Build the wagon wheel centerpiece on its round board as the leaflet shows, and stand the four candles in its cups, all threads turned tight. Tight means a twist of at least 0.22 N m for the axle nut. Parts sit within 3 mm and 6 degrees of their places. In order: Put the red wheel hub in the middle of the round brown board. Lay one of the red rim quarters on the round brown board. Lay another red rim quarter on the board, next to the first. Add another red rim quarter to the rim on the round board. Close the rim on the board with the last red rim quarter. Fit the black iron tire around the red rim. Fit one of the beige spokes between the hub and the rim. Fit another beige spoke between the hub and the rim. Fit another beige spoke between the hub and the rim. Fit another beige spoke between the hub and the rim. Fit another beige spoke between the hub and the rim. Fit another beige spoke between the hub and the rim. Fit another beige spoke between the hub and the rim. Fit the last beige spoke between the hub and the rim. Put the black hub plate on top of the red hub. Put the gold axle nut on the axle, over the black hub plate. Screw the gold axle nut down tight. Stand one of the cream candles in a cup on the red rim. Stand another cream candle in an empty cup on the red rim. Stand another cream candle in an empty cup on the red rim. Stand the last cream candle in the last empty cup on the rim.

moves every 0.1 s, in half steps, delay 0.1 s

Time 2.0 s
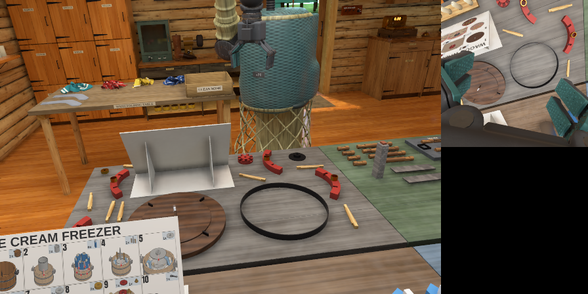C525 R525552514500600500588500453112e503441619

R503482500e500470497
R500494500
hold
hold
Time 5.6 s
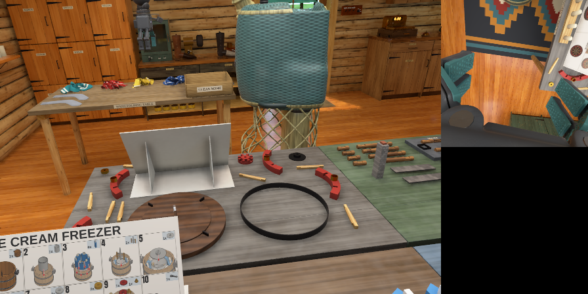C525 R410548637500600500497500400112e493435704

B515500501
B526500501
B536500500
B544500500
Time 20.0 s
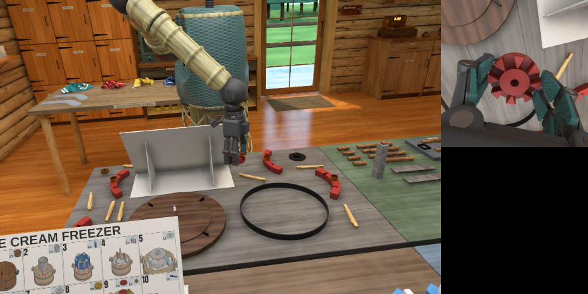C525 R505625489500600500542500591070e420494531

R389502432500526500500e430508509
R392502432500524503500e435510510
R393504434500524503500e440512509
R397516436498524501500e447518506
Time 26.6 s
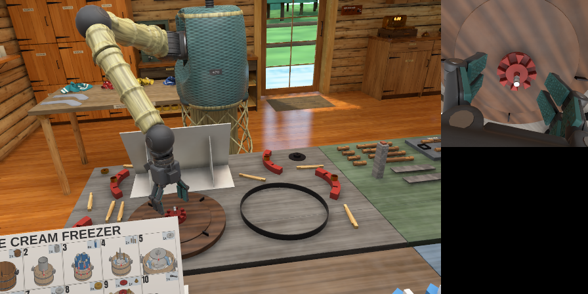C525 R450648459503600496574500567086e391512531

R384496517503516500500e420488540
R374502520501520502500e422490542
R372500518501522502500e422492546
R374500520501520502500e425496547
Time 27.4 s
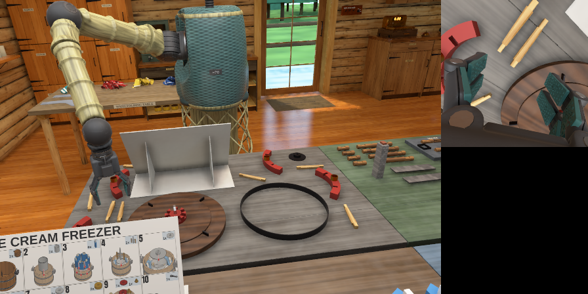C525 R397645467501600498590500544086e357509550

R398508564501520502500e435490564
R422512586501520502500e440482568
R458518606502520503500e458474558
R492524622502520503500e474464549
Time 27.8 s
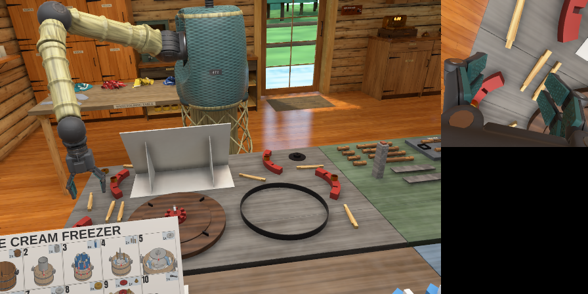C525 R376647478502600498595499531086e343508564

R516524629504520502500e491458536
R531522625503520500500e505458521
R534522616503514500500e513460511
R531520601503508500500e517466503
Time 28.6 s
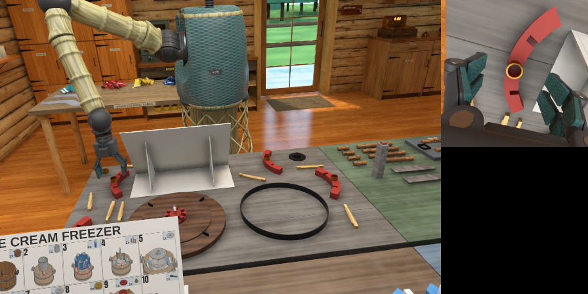C525 R380656524500600500599500510086e343495571

R503502500500500500500e498498504
hold
hold
hold
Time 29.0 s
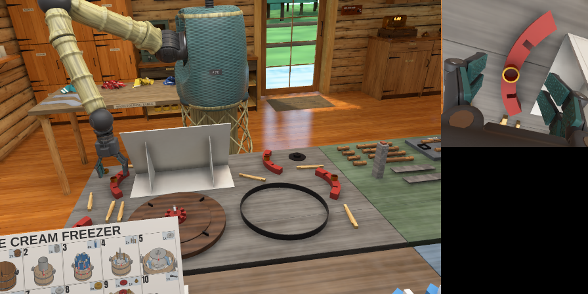C525 R381656525500600500600500510086e343495571

hold
R500502497
hold
hold
R501502502
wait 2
R500504500500500500460
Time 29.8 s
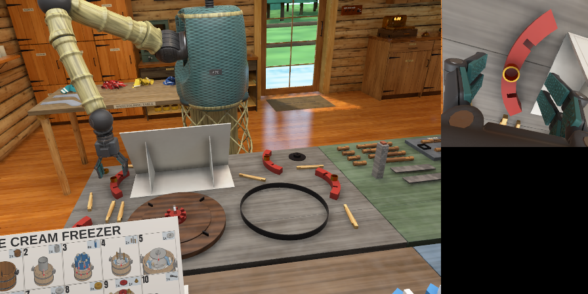C525 R381656525500600500599500510086e343495571

R499508498500500500460
R499512498500500500462
R500512500
R500512500
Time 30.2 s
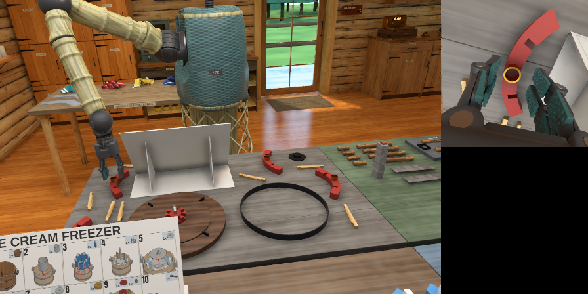C525 R381658525500600500599500510045e343496570

R500510500
R501510502
R501512502
R500512500
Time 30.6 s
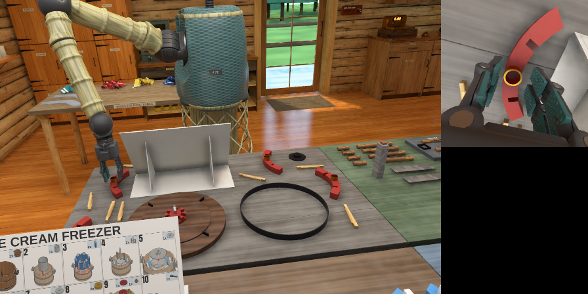C525 R380660525500600500599500510044e344497569

R500512500
R500512500
R502512499
R502512499e498508497
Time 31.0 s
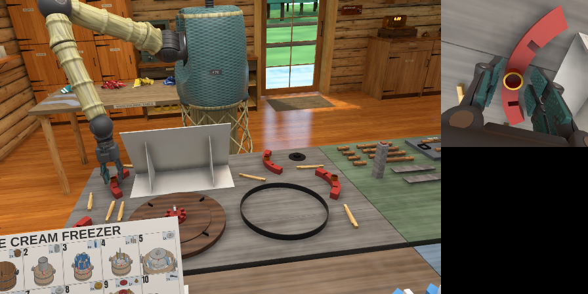C525 R380662525500600500599500510044e344499567

R501512502e497506500
R498512501e499504498
R500510500e500504497
R502510499e500504497
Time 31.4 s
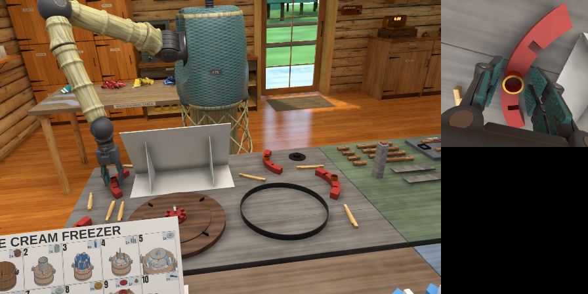C525 R380665525500600500599500510044e344501566

R501512502
R501510502
hold
hold
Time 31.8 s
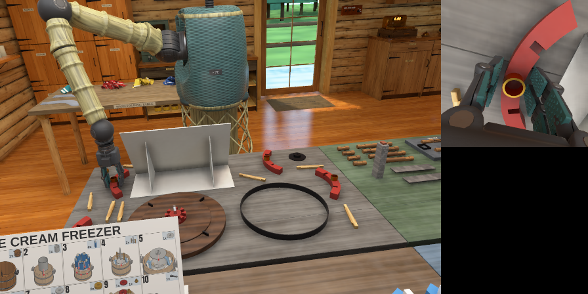C525 R380667525500600500599500510044e345502565

hold
hold
R500500500500500500480
hold
R501498502
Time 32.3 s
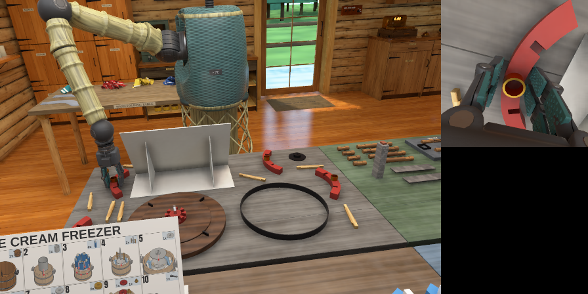C525 R380667525500600500599500510036e345502565

hold
R503498500
R502494499500500500494
R501476494
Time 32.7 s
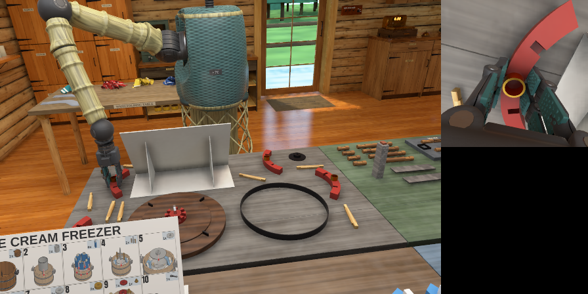C525 R380666525500600500599500510030e345502565

R501456487500502500500e486472532
R499436461500506500500e483472537
R496424434500512500500e487474534
R496418412501522502500e496474522
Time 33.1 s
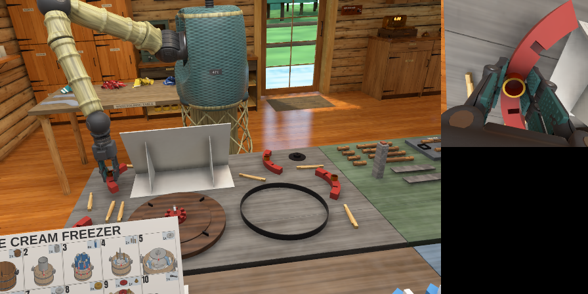C525 R380655519501600500600499507030e343497570

R495414400501534502500e505476511
R495412397500540500500e514474502
R497412401500542500500e523474494
R507412401498542501500e534470485
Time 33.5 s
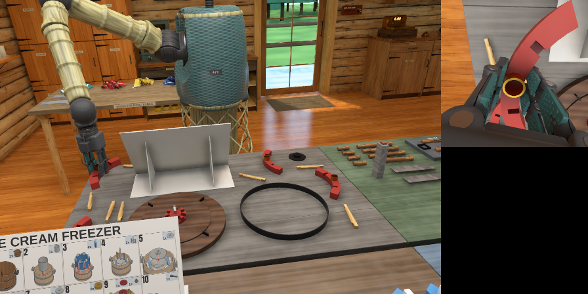C525 R378638500501600501599500485030e343492573

R524414406498542501500e545468477
R555424426500540500500e559460469
R586436452500538500500e574454466
R612458484500540503500e585446468
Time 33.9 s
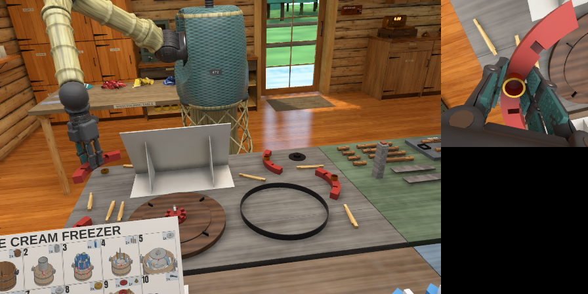C525 R386617479501600501587499451030e353486568

R629476511498542501500e592446470
R632490528500542500500e597444474
R633498537500542500500e604448477
R630504540500542500500e608454479
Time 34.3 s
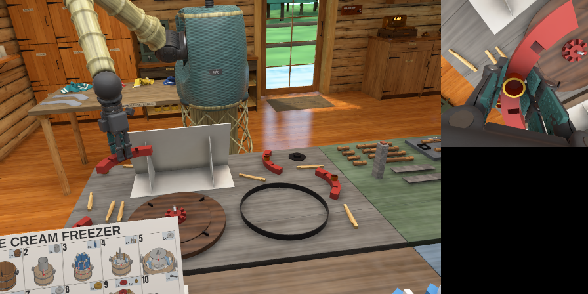C525 R414612481500600500567500426030e374474560

R627508539502542499500e612462481
R619528535500540497500e616478473
R608556533499540498500e619498463
R578590523500540500500e607526450
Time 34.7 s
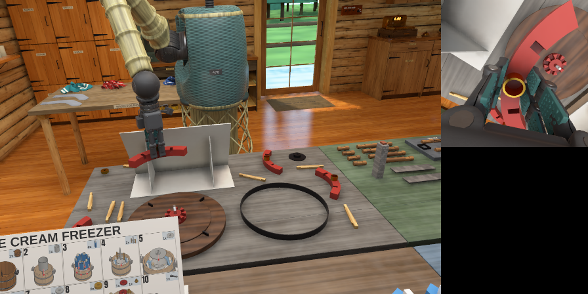C525 R442617489500600500540500408030e401466554

R546616516500540500500e590552440
R520628508499532498500
R504626502499522498500
R498600501499512498500
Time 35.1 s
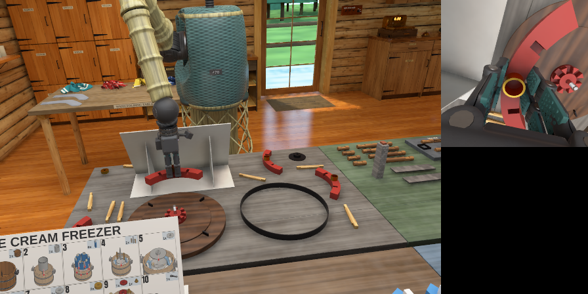C525 R451642492500600501515501401030e422476542

R496574501
R498542501
R498520501
hold
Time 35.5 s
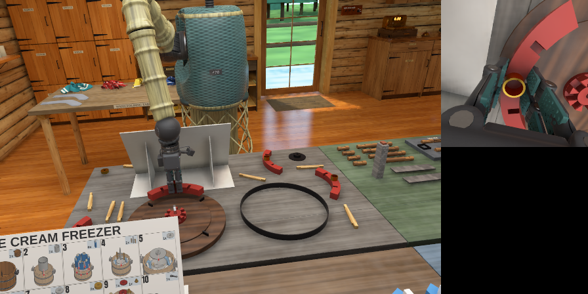C525 R451655492500600500511500401030e428488534

hold
hold
R498502501500502500500
hold
R500504500498498501500
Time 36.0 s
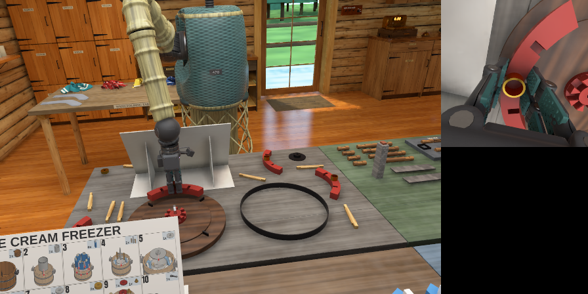C525 R451656492500600500511500401030e428488534

R500506500
R501508502
R500510500
R500512500
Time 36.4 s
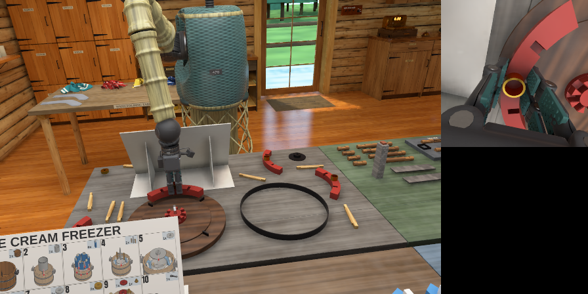C525 R451657492500600499512499401030e429489533

R503510500
R503510500
R502510499
R500510500
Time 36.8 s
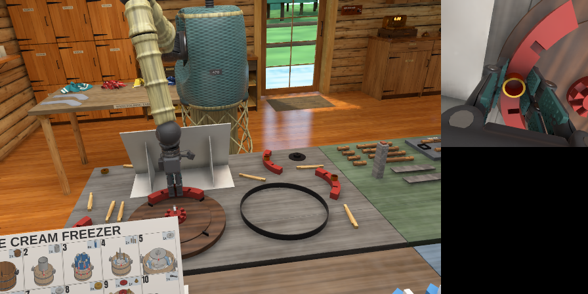C525 R451659492500600499512499401030e430490532

R500510500e493504497
R500508497
R500508497
R500506497
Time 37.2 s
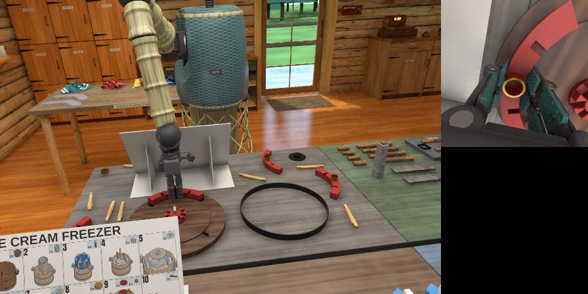C525 R451661492500600499512499401030e430492531

R502504499
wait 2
R500504500500500500514
R500502500
hold
R500496500
R500476500
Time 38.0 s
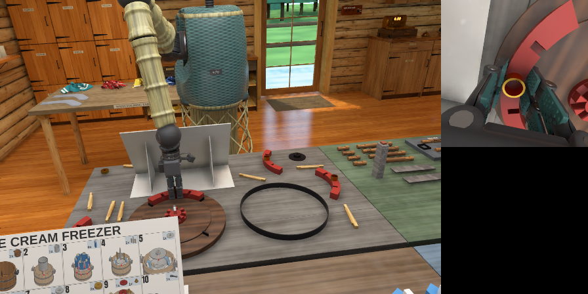C525 R451661491500600499512499401030e429493531

R496450498
R481428487
R460418475500498500500e428448537
R431438456500484500500
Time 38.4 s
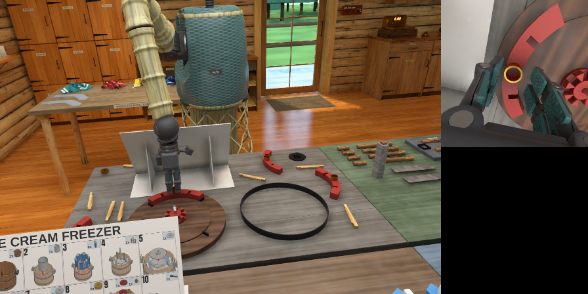C525 R449651490500600499512499401044e426485535

R407466439502466499500
R396490432502446499500
R396504435500430500500
R397508436498422501500e373560513
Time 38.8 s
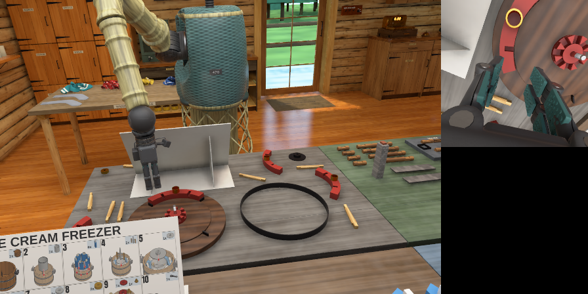C525 R431641478500600500536499407044e401485540

R397504436498420501500e378566516
R398506438500422500500e396568516
R399508435500422500500e413570516
R402508435498422501500e426568517
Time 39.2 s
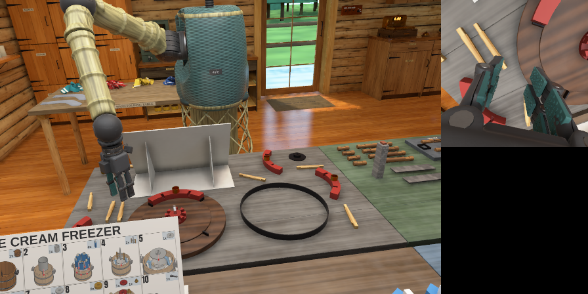C525 R407642464500600500582500443044e374500543

R402506435497424500500
R402506435497430500500
R403514437498440501500
R420538447498466501500
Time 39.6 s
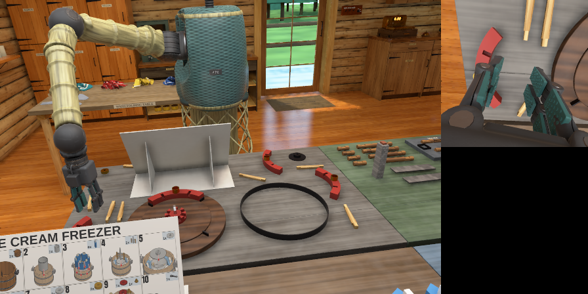C525 R384643450501600500600499497044e361516545

R444558459498488501500e499566486
R471560477
R491550491
R505528496497500502500
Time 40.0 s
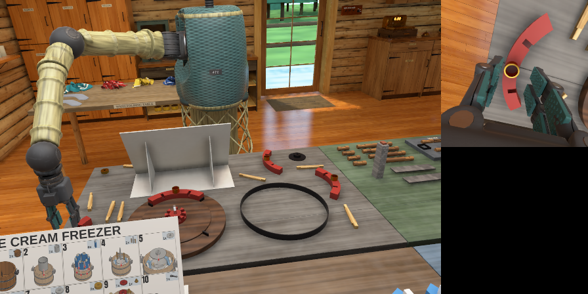C525 R370653441501600501599499512044e360531542

hold
R506500501
hold
hold
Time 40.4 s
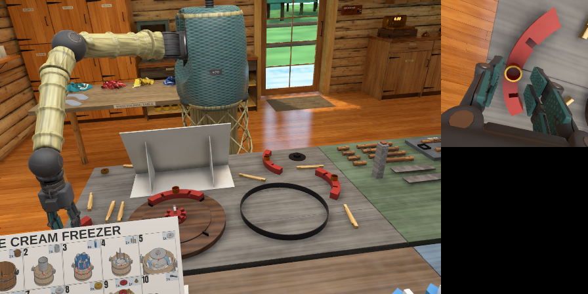C525 R370656441500600500599500513044e361533540

hold
R503502500
R501508502
R500512500
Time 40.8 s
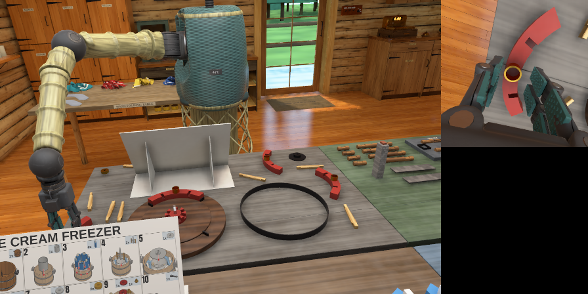C525 R370657441500600500599500513044e361533540

R500512500
R500510500
R500510500
R501512502
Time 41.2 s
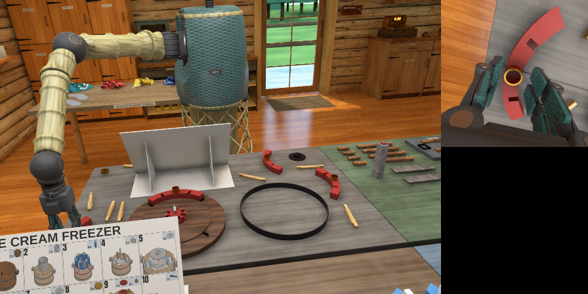C525 R370659441500600500599500512044e362534540

R501512502
R501514502
R500512500
R500512500
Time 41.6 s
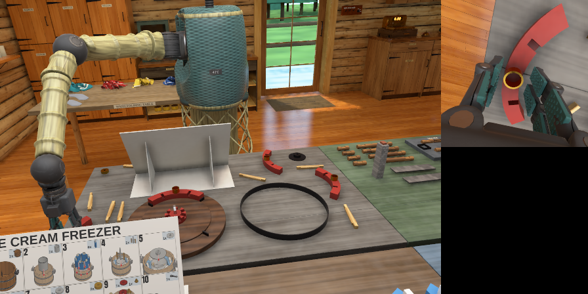C525 R370662441500600500599500513044e362536539

R501510502
R501512502
R500512500
R500512500
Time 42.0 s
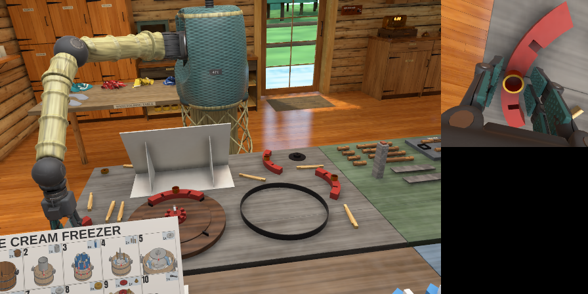C525 R370664441500600500599500513044e363538539

R500512500
R501510502
hold
hold
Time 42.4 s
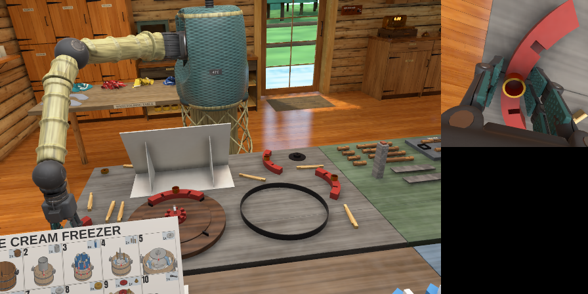C525 R370666441500600500599500513044e363539538

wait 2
R500500500500502500480
hold
R501498502
R503498500
